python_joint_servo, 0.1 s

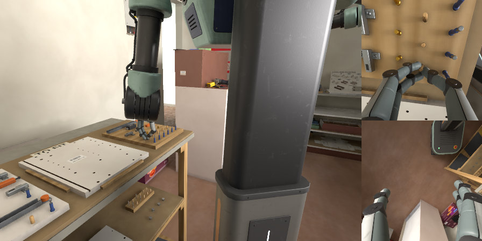R joints -16 88 130 78 -79 -50, 351 -381 280, 0 0 -100, 0 100 0, 126, tips 0 -75 146, 12 74 147, -12 74 147. L joints -9 8 104 6 -89 54, 396 280 49, 11 3 -99, -60 -79 -9, 0, tips 0 8 144, 12 -9 147, -12 -3 144. Torso joints 900. Base. Camera -498 266 393, 94 -16 -29, -17 -99 0
right.servo_j([-0.276, 1.533, 2.262, 1.365, -1.383, -0.865])
right.gripper.move(0.126)
right.move_thumb(0.000, -0.075, 0.146)
right.move_index(0.012, 0.074, 0.147)
right.move_middle(-0.012, 0.074, 0.147)
left.servo_j([-0.150, 0.136, 1.821, 0.104, -1.559, 0.951])
left.gripper.move(0.000)
left.move_thumb(0.000, 0.008, 0.144)
left.move_index(0.012, -0.009, 0.147)
left.move_middle(-0.012, -0.003, 0.144)
torso.move(0.900)
base.move(0.000, 0.000, 0.000)

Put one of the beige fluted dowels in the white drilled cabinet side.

right.servo_j([-0.276, 1.532, 2.262, 1.365, -1.383, -0.865])
left.servo_j([-0.149, 0.144, 1.858, 0.111, -1.597, 0.957])
left.gripper.move(0.001)
left.move_thumb(0.000, 0.005, 0.143)
left.move_index(0.012, -0.003, 0.144)
left.move_middle(-0.012, -0.004, 0.144)
